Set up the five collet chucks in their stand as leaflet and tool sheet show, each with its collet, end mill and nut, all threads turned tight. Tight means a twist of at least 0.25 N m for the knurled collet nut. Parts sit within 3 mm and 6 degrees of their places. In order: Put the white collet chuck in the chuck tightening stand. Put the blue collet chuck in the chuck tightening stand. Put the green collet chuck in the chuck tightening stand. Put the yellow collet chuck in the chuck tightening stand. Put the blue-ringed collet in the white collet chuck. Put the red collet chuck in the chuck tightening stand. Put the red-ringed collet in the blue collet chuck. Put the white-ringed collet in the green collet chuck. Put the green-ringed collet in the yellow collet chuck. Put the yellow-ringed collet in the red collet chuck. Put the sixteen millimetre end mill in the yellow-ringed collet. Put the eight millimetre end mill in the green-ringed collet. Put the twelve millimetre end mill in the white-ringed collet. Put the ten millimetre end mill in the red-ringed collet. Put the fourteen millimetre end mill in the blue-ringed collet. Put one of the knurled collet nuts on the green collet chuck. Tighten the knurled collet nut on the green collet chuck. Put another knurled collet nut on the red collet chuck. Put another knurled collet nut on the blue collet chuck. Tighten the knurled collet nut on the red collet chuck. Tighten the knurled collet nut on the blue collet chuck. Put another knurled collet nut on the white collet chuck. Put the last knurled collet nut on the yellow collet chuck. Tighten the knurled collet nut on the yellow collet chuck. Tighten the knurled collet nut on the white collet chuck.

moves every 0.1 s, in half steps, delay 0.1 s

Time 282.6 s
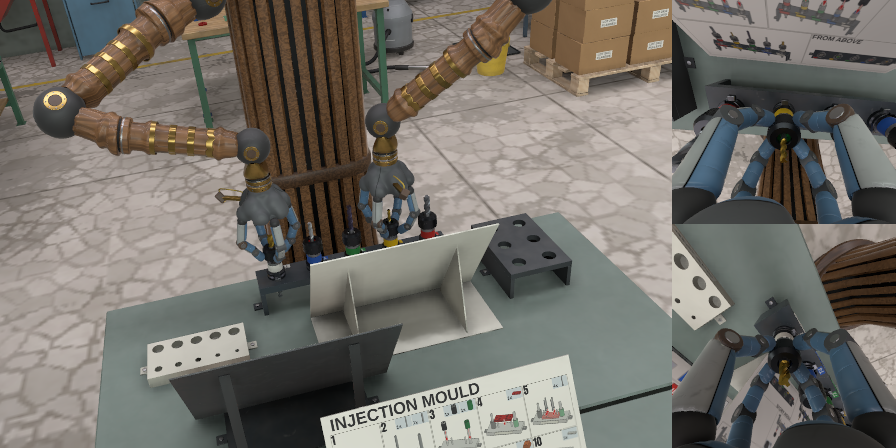C532 R434730582500600501593500537042t500470678i531500678m500531678r470501677e334629584 L508730600500600500446500416042t500531678i531500677m500470677r470500677e585590595

R500496502500604500500 L500496502500606500500
R500498502498600500500 L498496500500600500500e429442470
R501498504499598502500 L498496500500584500500t500492496i488501495m500511495r510500495e457468484
R502496501500600502500 L500496502500546500500t500498499i497500499m500503499r502500499
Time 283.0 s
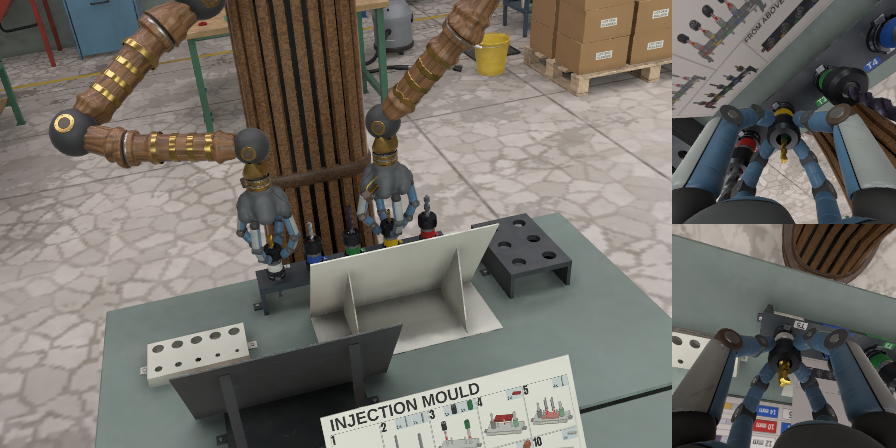C532 R434730582500600500592500460042t500470678i531500678m501531678r470501677e331647599 L507730600500600500403500478042t500531678i531500677m500470678r470500677e570577587

R502498501500592500500 Lt500501500i501500500m500499500r499500500
R502498501500554500500 Lt500501500i501500500m500499500r499500500
L499498502t500502500i502501500m501499500r499500500
R500496502 Lt500503500i502501500m501498500r498500500
